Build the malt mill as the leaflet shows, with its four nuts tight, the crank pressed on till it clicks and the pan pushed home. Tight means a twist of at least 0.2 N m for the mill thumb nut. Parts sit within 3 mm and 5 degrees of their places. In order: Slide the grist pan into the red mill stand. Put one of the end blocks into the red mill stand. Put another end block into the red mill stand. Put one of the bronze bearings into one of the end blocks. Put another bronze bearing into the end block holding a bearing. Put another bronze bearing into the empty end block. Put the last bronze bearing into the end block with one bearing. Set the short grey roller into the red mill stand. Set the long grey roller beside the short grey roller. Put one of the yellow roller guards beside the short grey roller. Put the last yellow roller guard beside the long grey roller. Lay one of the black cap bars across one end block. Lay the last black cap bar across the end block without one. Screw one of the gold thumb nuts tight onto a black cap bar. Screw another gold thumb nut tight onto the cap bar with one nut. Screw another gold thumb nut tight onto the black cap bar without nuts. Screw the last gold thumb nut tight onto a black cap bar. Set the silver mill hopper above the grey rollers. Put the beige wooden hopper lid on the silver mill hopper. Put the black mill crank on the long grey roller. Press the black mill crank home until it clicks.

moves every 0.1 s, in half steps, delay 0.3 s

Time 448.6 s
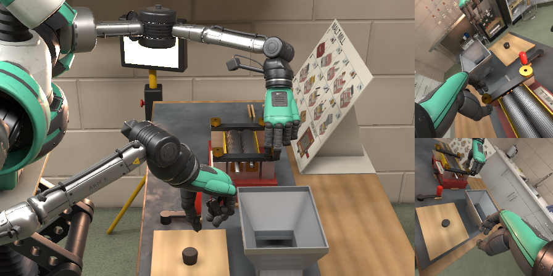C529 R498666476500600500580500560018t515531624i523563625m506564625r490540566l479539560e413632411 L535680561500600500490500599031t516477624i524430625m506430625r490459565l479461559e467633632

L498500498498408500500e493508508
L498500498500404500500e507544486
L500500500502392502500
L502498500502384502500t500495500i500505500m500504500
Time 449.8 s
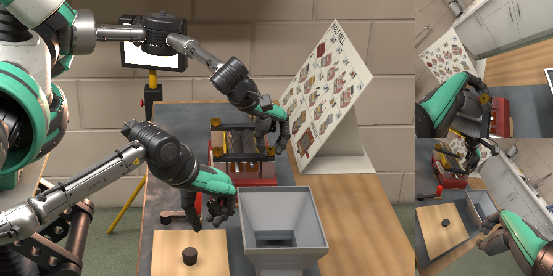C529 R498666476500600500580500560018t515531624i523563625m506564625r490540566l479539560e413632411 L535680561501600498418500443020t515472625i524438625m506435626r490459566l479461560e471635622

Li498514495m500516493r500500497l501499497
L500498502500506500500r500500497
L500498502500520500500t504471488i498513495m500515493r500500497l500500498
L500498500500538500500t503473489i498512496m500514494r500500497l500500498
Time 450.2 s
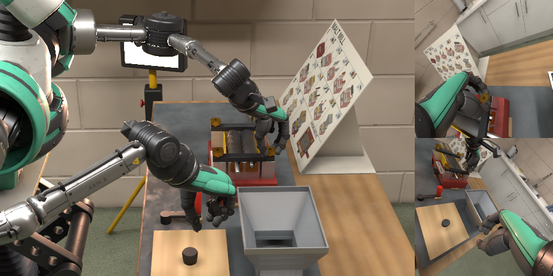C529 R498666476500600500580500560018t515531624i523563625m506564625r490540566l479539560e413632411 L535680561500600499420500441016t515468624i524439625m505436625r490460563l479461557e472635621

L500498500500556500500t502475490i498510496m500512494l500500498
L500498500500562498500t501476491i497510497m500512495r500499497l500499498
L500498500498554498500t501477491i498509497l500499498e477492541
L500498500498536500500m500511495
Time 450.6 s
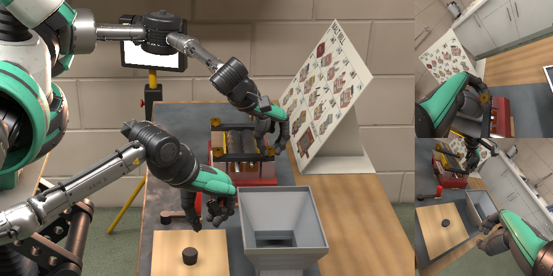C529 R498666476500600500580500560018t515531624i523563625m506564625r490540566l479539560e413632411 L535680561500600499412500452016t516468624i524439624m506436625r490460560l479460554e471635624

Lt499478492r499499499l500499499
L502498500500504500500
Lt498481493i498507497m499509496r500499499l500499499
Lt498479492i498508497m499510496r500499499
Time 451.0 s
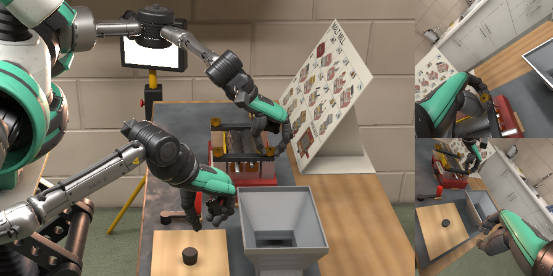C529 R498666476500600500580500560018t515531624i523563625m506564625r490540566l479539560e413632411 L535680561500600499401500486015t518468624i524439625m506436625r490459557l478459552e467634632

L500498502500504500500
L500498502500514500500t498477491m500511495
L500498504500528500500t498476491i499509497m500512495
L500498504498542498500
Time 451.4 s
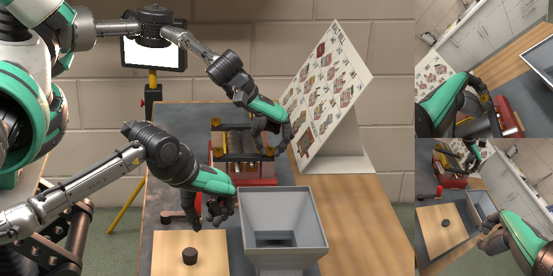C529 R498666476500600500580500560018t515531624i523563625m506564625r490540566l479539560e413632411 L535680561500600499401500489015t517468624i523440624m506436625r490458556l478458551e466634633

L500498504498546498500t497476491
L502498502500540500500
L502498502500526500500
hold
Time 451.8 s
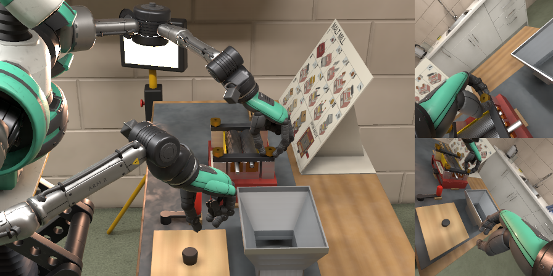C529 R498666476500600500580500560018t515531624i523563625m506564625r490540566l479539560e413632411 L535680561501600499401501511015t517468624i524440624m506436625r490457556l478458551e464634636

Lt496477491i498508497m500511495
L502498502500502500500
hold
hold
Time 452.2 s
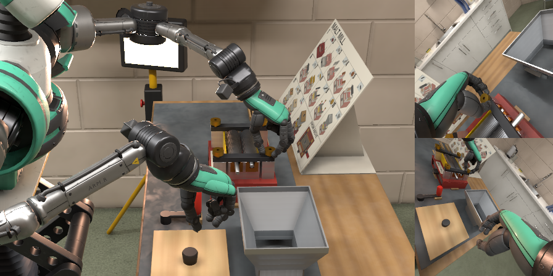C529 R498666476500600500580500560018t515531624i523563625m506564625r490540566l479539560e413632411 L534680561500600499403501526015t517468624i524440624m506436625r490457556l478458551e462634639

hold
L502498504500510500500
L502498506500522500500
L502498506500536500500
L502498506500544498500t495477491e491496511
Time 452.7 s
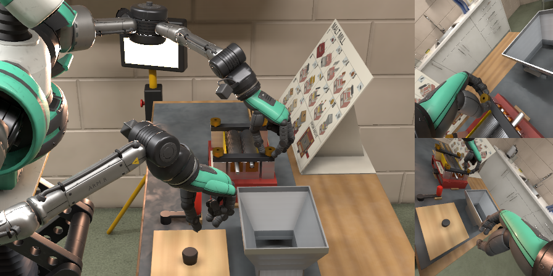C529 R498666476500600500580500560018t515531624i523563625m506564625r490540566l479539560e413632411 L534680561500600499404500527015t516468624i523440624m506436625r490457556l478458551e462634639

L504498506500542498500
L504498506500532498500
L504498504498518500500
hold
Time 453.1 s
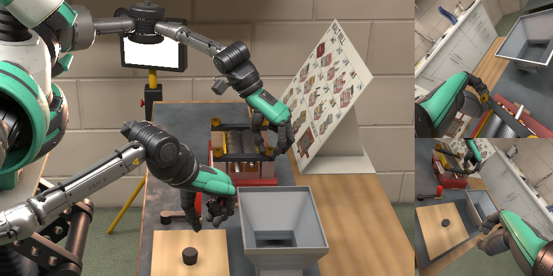C529 R498666476500600500580500560018t515531624i523563625m506564625r490540566l479539560e413632411 L534680561500600499412500548015t516468624i523440624m506436625r490457556l478458551e461634641

hold
hold
L506498506502510500500
L506498506502524500500
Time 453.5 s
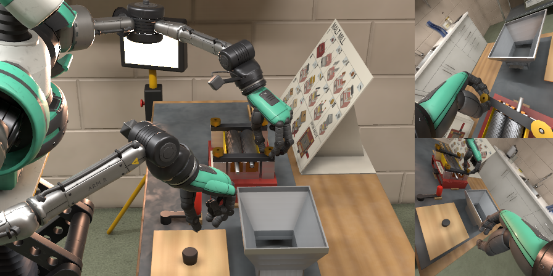C529 R498666476500600500580500560018t515531624i523563625m506564625r490540566l479539560e413632411 L534680561500600499420501561015t516468624i523440624m506436625r490457556l478458551e460634641

L506498506500538498500
L506498506498546498500
L506498506498542498500
L506498504500532500500t494478491i499508497
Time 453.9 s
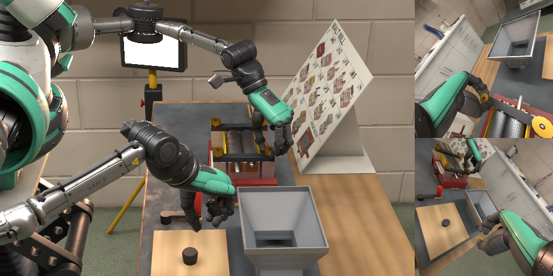C529 R498666476500600500580500560018t515531624i523563625m506564625r490540566l479539560e413632411 L534680561500600499425500567015t516468624i524440624m506436625r490457556l478458551e460634641

L506498504500518500500e506494494
hold
hold
hold
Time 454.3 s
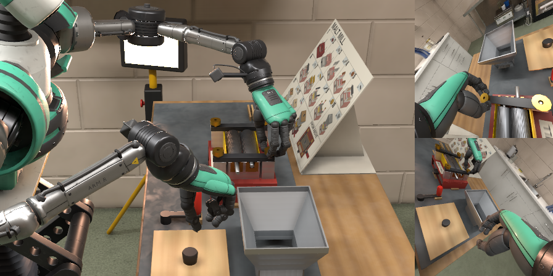C529 R498666476500600500580500560018t515531624i523563625m506564625r490540566l479539560e413632411 L534680562500600499447501585015t516468624i524439624m506436625r490457556l478458551e461636640

L506498502500510500500
L506498502500522498500
L506498502500536498500
L506498502500546498500
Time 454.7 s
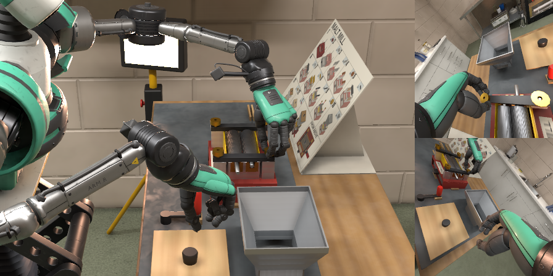C529 R498666476500600500580500560018t515531624i523563625m506564625r490540566l479539560e413632411 L534680562500600499449501586015t515468624i524439624m506436625r490457556l478458551e461635640

L506498502500544500500
L506498502500532500500t495477491m500513495
L506498500500518500500
hold
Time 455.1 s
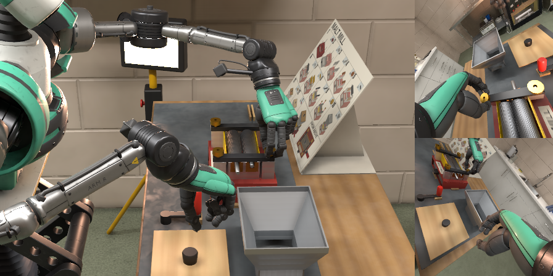C529 R498666476500600500580500560018t515531624i523563625m506564625r490540566l479539560e413632411 L534680562501600499470501595015t515468624i524439624m506436625r490457556l478458551e463637636

hold
L506498500500510500500
L508498501500524498500
L508498501500538498500
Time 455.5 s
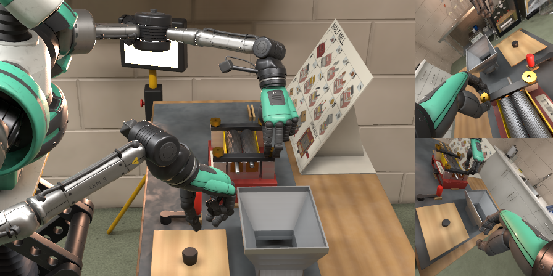C529 R498666476500600500580500560018t515531624i523563625m506564625r490540566l479539560e413632411 L534680562500600499485501599016t515468624i524439624m507436625r490457556l478458551e465637633

L506498498500546498500
L506498498500542500500
L506498498500532500500
L506498498500520500500
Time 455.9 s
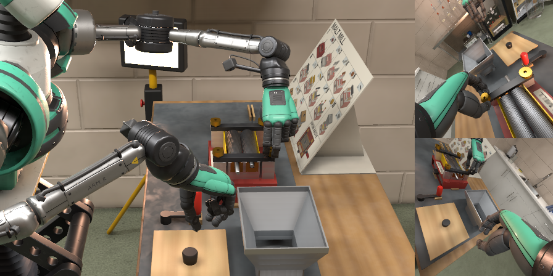C529 R498666476500600500580500560018t515531624i523563625m506564625r490540566l479539560e413632411 L534680562501600499499501600016t515468624i525438625m507436625r490457556l478458551e467638630

hold
L504498498
hold
hold
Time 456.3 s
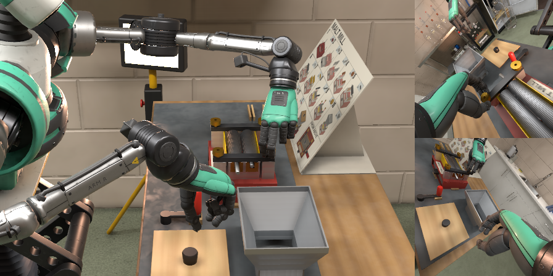C529 R498666476500600500580500560018t515531624i523563625m506564625r490540566l479539560e413632411 L535680562500600499522501598016t515468624i525438625m507436625r490457556l478458551e471637624

L504498498500510500500
L504498498500524500500
L504498496500538498500e521482457
L504498496500546498500
L504496496500544500500
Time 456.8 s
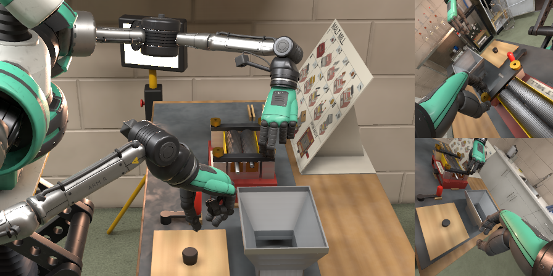C529 R498666476500600500580500560018t515531624i523563625m506564625r490540566l479539560e413632411 L535680562500600499525501597016t515468624i525438625m507436625r490457556l478458551e471637623

L502498496500534500500
L502498496500520500500
hold
Lt493478492i498512497m499512494
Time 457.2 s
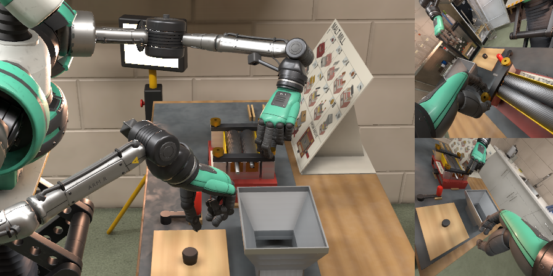C529 R498666476500600500580500560018t515531624i523563625m506564625r490540566l479539560e413632411 L535680562500600499550501586016t516468624i525437625m507436625r490457556l478458551e475634613

hold
Lt495483494i498509497m500510495
Lt498494498i499503499m501503499
Lt500501500i500499500m501499501
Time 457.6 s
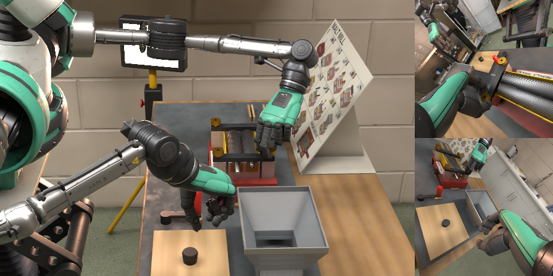C529 R498666476500600500580500560018t515531624i523563625m506564625r490540566l479539560e413632411 L535680562500600499557501582016t517468624i525437625m506436625r490457556l478458551e476634610

L500498498t499501500i500499500m500499500
Lt498502500i500498500m500498500
Lt498502499i500498499m500498499
Lt499503500i500496500m500496500
Lt499503500i500497500m500497500
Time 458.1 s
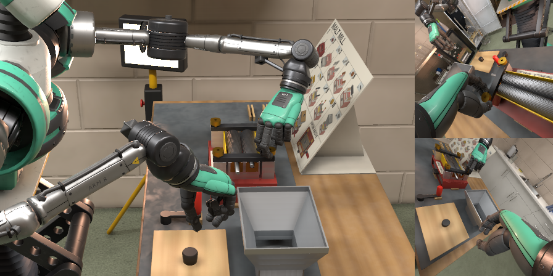C529 R498666476500600500580500560018t515531624i523563625m506564625r490540566l479539560e413632411 L535680562500600499558501582020t518470624i525435626m507435626r490457556l478458551e476633610

L498500500500496500500i500499500r500501501l500501501
L498500500500478500500t499502500i499500500r500503503
L498500502500454500500r500502506l501502505
L498500502500424500500l501501503
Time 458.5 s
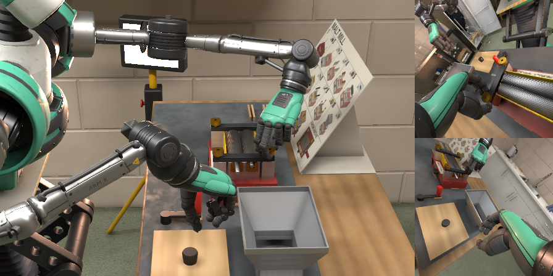C529 R498666476500600500580500560018t515531624i523563625m506564625r490540566l479539560e413632411 L535680562500600499558501582027t517473624i525431625m507431625r490457556l478458551e476633609

L498500502500400500500t499501500r500500503l501501506e449512607
L498498500498388502500r500500502
L498498500498386502500r500500502l500501504
L498500498498392500500r500500502l500500502
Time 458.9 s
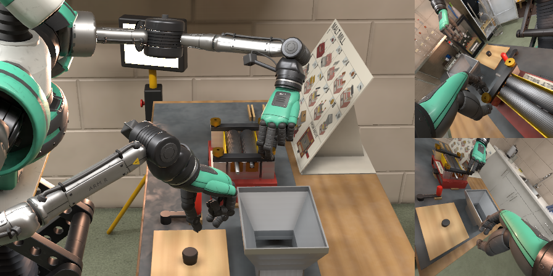C529 R498666476500600500580500560018t515531624i523563625m506564625r490540566l479539560e413632411 L535680562501600500531500595029t516475624i524431625m507431625r490460561l479460555e472637621

L498498498498400498500r500500502l500500501
L498498498498404500500r500500502e482494523
L498500498500400500500e496518502
L500500498500394500500
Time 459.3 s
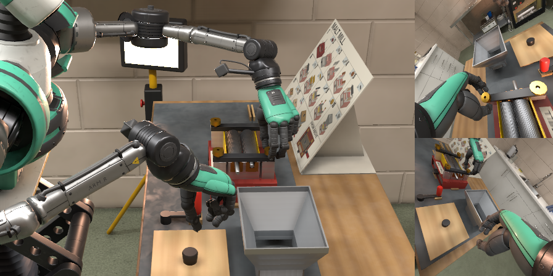C529 R498666476500600500580500560018t515531624i523563625m506564625r490540566l479539560e413632411 L535680562500600500455500589029t515475624i524431625m507431625r490460564l478461559e462636638

L500500498500390500500
L502498500500388500500t501496500i500504500m500505500
L502498500502386502500
L502498500502394502500t500496500i500505500m500505500
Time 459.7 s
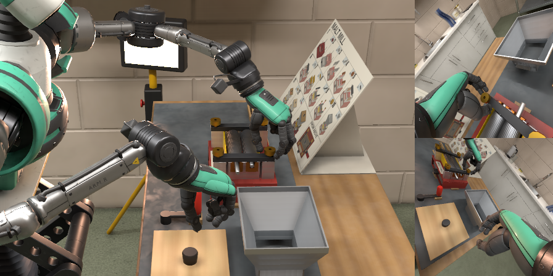C529 R498666476500600500580500560018t515531624i523563625m506564625r490540566l479539560e413632411 L535680562500600499408500538030t514476624i524431625m507431625r490460566l478461559e461637640

L500500498504416502500t500501500i500505500m500505500
L498500500504444502500t500501500i500502500m500502500
L498500500502472502500t501487497i499504499m499505498r500500499l500500499
Lt503473491i498511496m499512494r500500497l501500497
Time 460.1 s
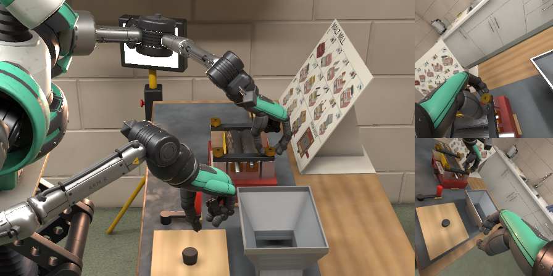C529 R498666476500600500580500560018t515531624i523563625m506564625r490540566l479539560e413632411 L535679562501600498407500463022t515473624i524435625m507436625r490460566l478461559e468639628

Lt503471489i498513495m499514493
L500500502502500500500t503478492i498511496m499511495r500500497l501499497
Lt503478492i498512496m499512495r500500497l501500498
L500500502500506500500t502479493i498511497l500500498e498492506
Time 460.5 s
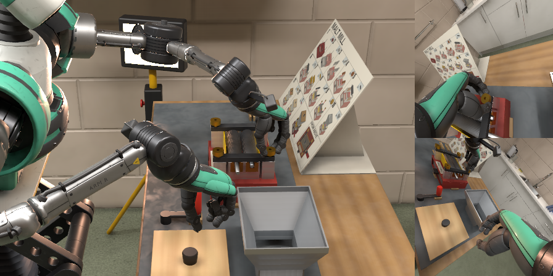C529 R498666476500600500580500560018t515531624i523563625m506564625r490540566l479539560e413632411 L535679562500600498420499440017t515470624i524438625m506437625r490460564l479461558e471640621

L500500502500520500500t503477492i498512496r500500497l500500498e493490520
L500500502500538500500t502479493i498510496m501510496l500500498
L500500502500556500500t502478492i498511496r500499497l500499498
L500500500500562500500t500476492m500510496l500499498
